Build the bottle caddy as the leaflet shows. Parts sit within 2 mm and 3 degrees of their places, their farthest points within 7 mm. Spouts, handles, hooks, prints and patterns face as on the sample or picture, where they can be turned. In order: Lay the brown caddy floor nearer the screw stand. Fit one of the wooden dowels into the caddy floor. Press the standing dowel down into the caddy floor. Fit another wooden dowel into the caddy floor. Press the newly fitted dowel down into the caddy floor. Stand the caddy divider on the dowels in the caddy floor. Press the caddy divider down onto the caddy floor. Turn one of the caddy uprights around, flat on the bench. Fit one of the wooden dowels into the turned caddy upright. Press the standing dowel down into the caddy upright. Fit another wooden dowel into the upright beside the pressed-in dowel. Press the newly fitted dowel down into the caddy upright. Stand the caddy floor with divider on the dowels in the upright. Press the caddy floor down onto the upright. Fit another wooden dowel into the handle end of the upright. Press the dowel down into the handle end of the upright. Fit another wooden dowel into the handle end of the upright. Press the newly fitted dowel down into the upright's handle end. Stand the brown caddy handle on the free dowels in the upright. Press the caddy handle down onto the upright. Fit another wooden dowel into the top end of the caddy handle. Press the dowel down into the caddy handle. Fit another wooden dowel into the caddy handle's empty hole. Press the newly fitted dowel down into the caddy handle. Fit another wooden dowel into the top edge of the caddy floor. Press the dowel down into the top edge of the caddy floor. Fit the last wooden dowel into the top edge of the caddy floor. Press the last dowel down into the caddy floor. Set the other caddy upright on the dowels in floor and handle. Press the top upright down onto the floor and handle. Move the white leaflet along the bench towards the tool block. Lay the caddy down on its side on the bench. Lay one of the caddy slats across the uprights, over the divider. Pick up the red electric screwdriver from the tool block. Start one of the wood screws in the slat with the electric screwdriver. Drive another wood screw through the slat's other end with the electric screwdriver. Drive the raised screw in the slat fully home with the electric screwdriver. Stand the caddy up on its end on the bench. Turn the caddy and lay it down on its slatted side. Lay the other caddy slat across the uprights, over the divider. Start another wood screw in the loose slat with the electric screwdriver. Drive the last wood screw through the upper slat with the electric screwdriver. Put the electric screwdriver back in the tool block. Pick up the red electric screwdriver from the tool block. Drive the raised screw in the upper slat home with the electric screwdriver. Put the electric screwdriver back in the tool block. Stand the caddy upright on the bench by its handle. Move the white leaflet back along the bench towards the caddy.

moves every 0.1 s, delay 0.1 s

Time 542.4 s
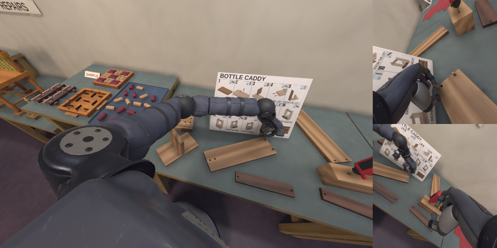C551 R638562257500600500519500598007t518531606i518562607m507544574r490541566l479539560e621552165 L603630341500600500401500487000t518465606i519447608m507456563r490458556l478458551e499581342 E540551

hold
hold
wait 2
L500501500
L502502500
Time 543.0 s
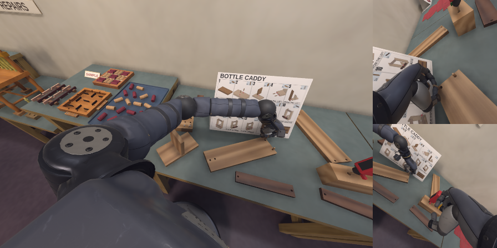C551 R639562257500600500519500598007t518531606i518562607m507544574r490541566l479539560e622552165 L604631341500600501401500487000t518465606i519447608m507456563r490458556l478458551e500582342 E540551

L503504499
L503504499
L502504500
L501503500
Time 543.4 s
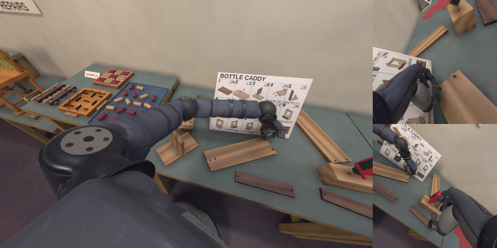C551 R639562257500600500519500598007t518531606i518562607m507544574r490541566l479539560e622552165 L605633341500600501401500487000t518465606i519447608m507456563r490458556l478458551e501582341 E540551

hold
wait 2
L500501500
L500503500
L500504499
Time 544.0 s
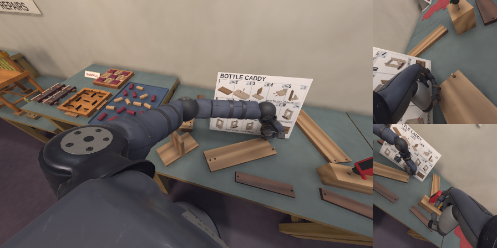C551 R639562257500600500519500598007t518531606i518562607m507544574r490541566l479539560e622552165 L605633341500600501401500487000t518465606i519447608m507456563r490458556l478458551e501583341 E540551

L500504500
L500504500
L500505500
hold
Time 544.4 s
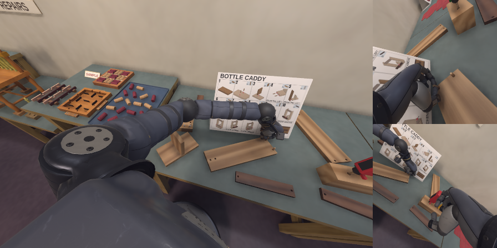C551 R639562257500600500519500598007t518531606i518562607m507544574r490541566l479539560e622552165 L605635341501600501401501487000t518465606i519447607m507456563r490458556l478458551e501583341 E540551

hold
hold
L500500500
hold
hold
hold
L500500500
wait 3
Lt500498499i500503498
Lt500499500i500501500
Lt500501500i500499500
Lt500503500i500498500
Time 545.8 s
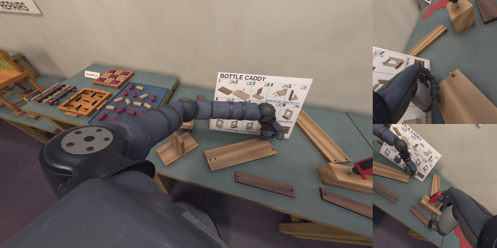C551 R639562257500600500519500598007t518531606i518562607m507544574r490541566l479539560e622552165 L605635341500600501401500487000t518466606i519446608m507456563r490458556l478458551e501583340 E540551

Lt500504501i500496500
Lt500505501i500494500m500500501r500500501
Lt500503500i499493500m500501505r500502503l500501501
Lt500499499m500502507r500502506l501502505
